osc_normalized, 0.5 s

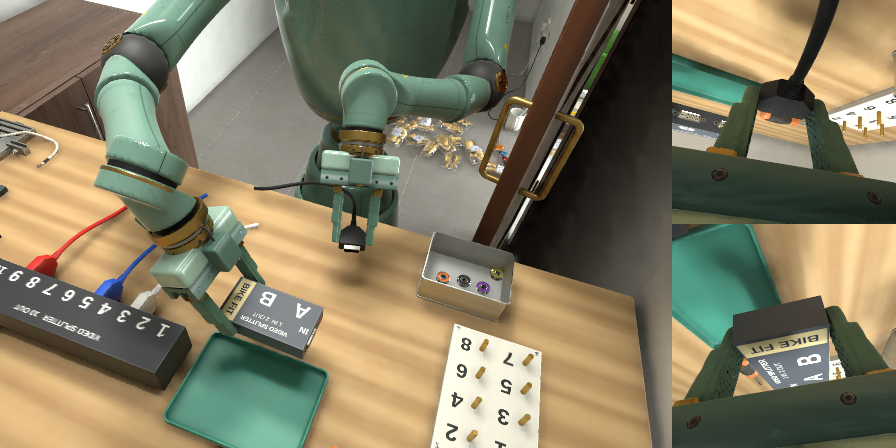R 610 -343 99, 26 37 -89, -81 58 1, 66. L 529 -169 103, 61 -20 -76, 31 95 0, 39. Camera 941 -330 607, -64 21 -74, 24 97 6

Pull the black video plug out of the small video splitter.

[0.325, -0.265, -0.329, 0.000, 0.004, -0.323, -0.02, 0.200, -0.046, -0.371, 0.006, -0.005, -0.035, 0.99]
